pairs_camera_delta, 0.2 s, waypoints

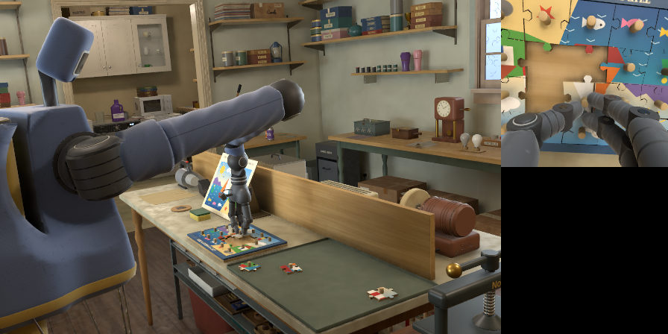R -32 233 1954, 6 97 22, -50 -16 85, 1, tips 0 -13 176, 15 13 178, -15 7 177. Base. Camera 656, -8 -98 -20

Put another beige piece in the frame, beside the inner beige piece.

position x=+1 y=+3 z=+1 grip=-1 thumb thumb_x=+0 thumb_y=+4 thumb_z=-2 index index_x=+0 index_y=-5 index_z=-2 middle middle_x=+0 middle_y=+1 middle_z=+0
